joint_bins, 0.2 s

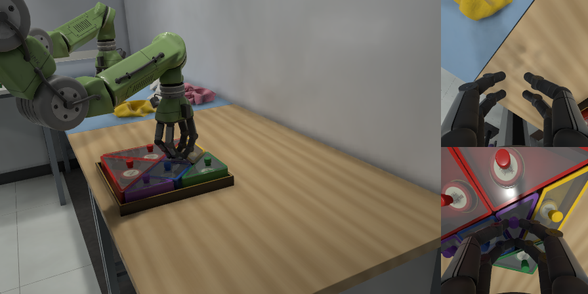R joints -25 10 6 88 131 133 137, 457 -19 66, -1 0 -100, 95 33 -1, 11, tips 18 -14 146, 18 13 146, -18 5 143, -18 -5 143. L joints 38 -11 57 60 130 135 -139, 411 454 135, 0 0 -100, 63 -78 0, 30, tips 18 23 146, 18 -23 146, -18 -23 147, -18 23 147. Torso joints 806. Base. Camera 143 -914 444, 41 84 -36, 89 -45 -5

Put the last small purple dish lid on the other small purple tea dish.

128 128 128 127 129 127 128 0 128 128 128 128 128 128 128 128 128 128 128 128 128 128 128 128 128 128 128 61 128 128 128 128 128 128 128 128 128 128 128 128 128 128 128 128
